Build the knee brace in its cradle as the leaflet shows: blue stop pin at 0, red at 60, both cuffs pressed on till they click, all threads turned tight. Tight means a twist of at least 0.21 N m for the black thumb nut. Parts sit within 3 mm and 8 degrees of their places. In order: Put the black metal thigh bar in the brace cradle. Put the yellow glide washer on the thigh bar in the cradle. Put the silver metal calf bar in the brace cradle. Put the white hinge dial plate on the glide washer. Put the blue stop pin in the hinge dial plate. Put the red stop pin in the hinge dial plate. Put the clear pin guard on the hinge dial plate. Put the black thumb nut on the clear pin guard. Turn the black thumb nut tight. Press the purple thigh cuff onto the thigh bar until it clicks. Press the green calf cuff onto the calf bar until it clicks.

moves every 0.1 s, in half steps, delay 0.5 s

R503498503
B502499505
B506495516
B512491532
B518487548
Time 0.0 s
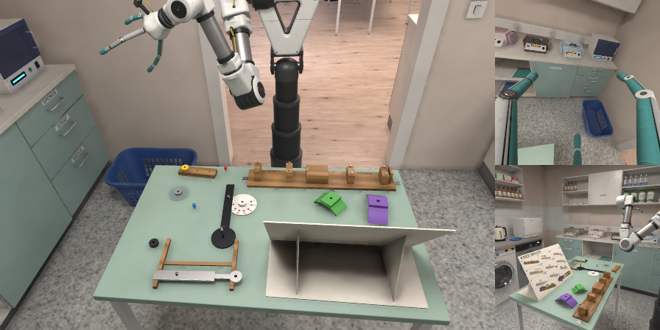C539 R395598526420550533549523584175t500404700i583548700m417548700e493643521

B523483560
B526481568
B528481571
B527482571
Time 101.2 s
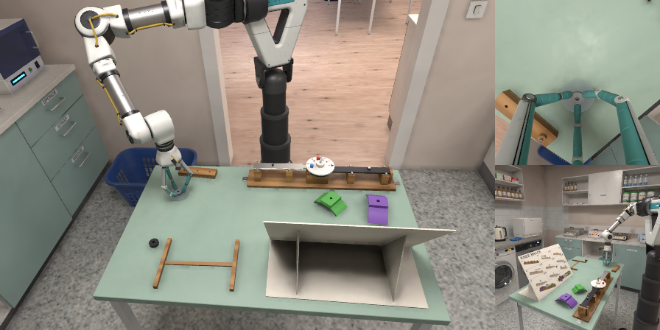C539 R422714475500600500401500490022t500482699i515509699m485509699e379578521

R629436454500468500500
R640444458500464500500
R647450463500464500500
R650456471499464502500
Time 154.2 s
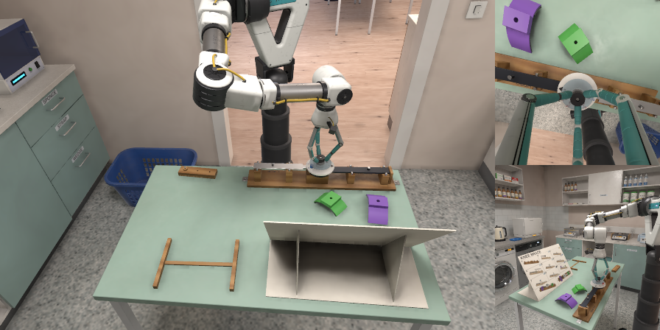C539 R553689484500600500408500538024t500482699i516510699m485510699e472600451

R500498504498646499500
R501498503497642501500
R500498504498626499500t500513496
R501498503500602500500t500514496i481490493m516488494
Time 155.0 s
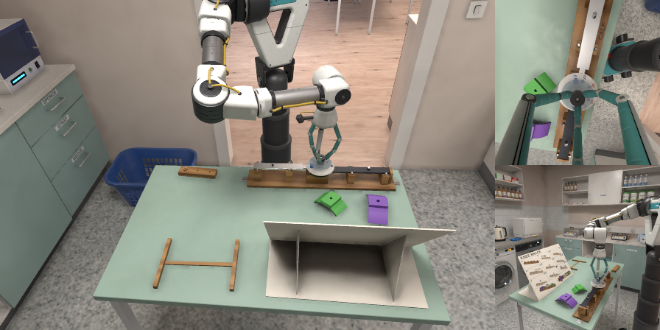C539 R553690484500600500549500587024t500482699i516509699m485510699e469611455

hold
hold
Rt500510497i486494495m510491496
Rt500499500i500499500m500499500
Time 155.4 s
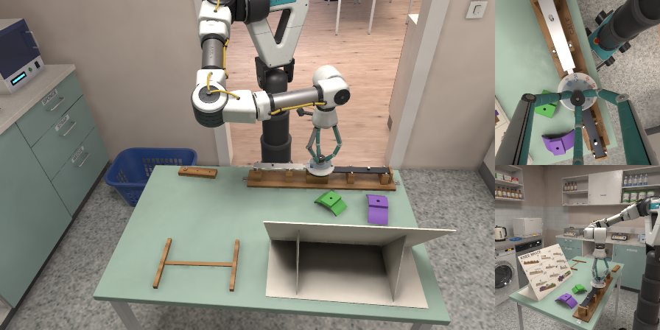C539 R553690484500600500582500557024t500482699i517508699m486510698e469615457

Ri501500500m499500500
Rt500499500i501501500m499501500
Rt500499500i501501500m498501500
Rt500498500i502501500m498501500
Rt500497500i502502500m497501500
hold
Rt500498500i501502500m497500500
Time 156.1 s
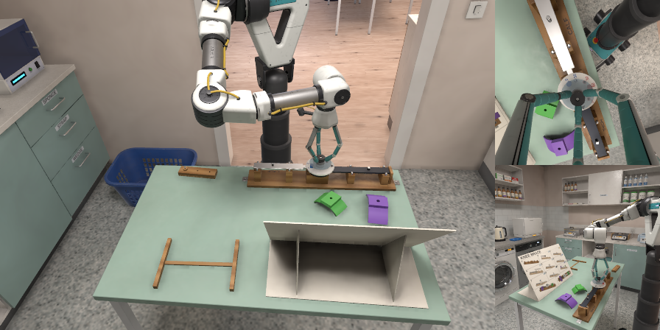C539 R553690484500600500583500556027t500480699i519509699m485511699e469616457

Rt500498500
R501498503500490500500i501501500m498500500
R501498503500468500500e499482493
R501498503500436500500
R501496503500404500500
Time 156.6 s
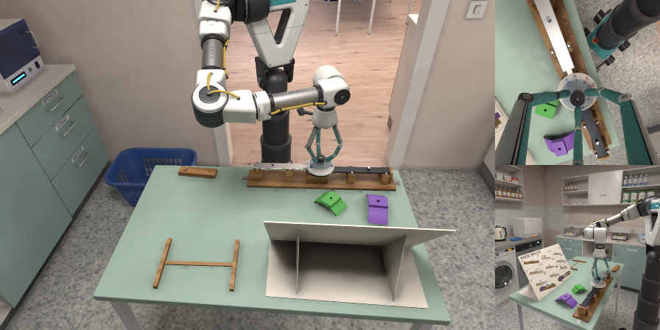C539 R553690484500600500583500556034t500476699i521511699m481513699e469616457

R501498503500382500500t500500501m499500501
R501498503500370500500
R501498503500364500500
R501496503500362500500
R501496503500372500500
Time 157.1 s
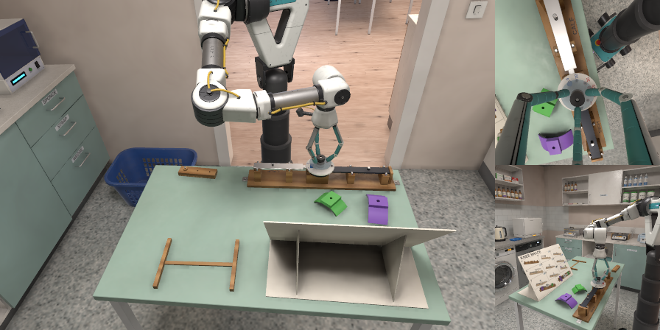C539 R553690484500600500575500567037t500475699i522512699m479513699e469614456

R501498503500392500500e504470491
R501498503500422500500t500506500i496498500m505497500
R501498503499454502500
Rt500506500i496498500m505497500
